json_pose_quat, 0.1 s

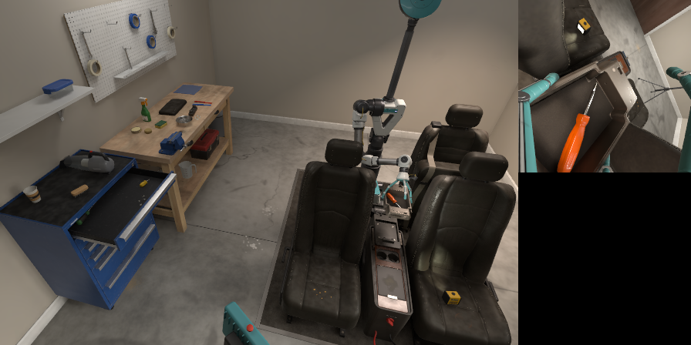R 592 76 321, 68 -9 -73, 26 -90 35, 175, tips 0 -102 194, 108 63 182, -99 61 189. Base. Camera 2256 -698 1748, -79 -11 -60, -13 99 0
{"arm": {"position": [0.592, 0.076, 0.321], "rotation": [0.118, 0.912, 0.187, 0.347], "gripper": 0.175, "thumb": [0.000, -0.102, 0.194], "index": [0.108, 0.063, 0.182], "middle": [-0.099, 0.061, 0.189]}, "base": [0.000, 0.000, 0.000]}

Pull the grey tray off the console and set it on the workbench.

{"arm": {"position": [0.584, 0.076, 0.384], "rotation": [0.120, 0.913, 0.186, 0.344], "thumb": [0.000, -0.082, 0.199], "middle": [-0.080, 0.041, 0.199]}}
